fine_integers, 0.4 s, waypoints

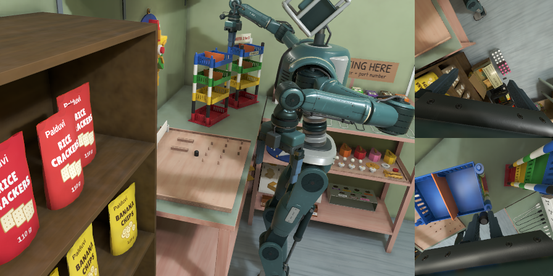R 440 -524 1242, 1 1 -100, -32 -95 -1, 20. L 120 558 1114, 1 0 -100, -80 61 -1, 110. Base. Camera 143 1417 1580, 18 -89 -42, -97 -23 7
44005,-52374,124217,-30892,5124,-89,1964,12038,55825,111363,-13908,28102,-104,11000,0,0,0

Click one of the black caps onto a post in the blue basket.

43889,-53634,123017,-30987,5076,3,704,12101,55861,111351,-13922,28143,-164,11000,-8,0,8
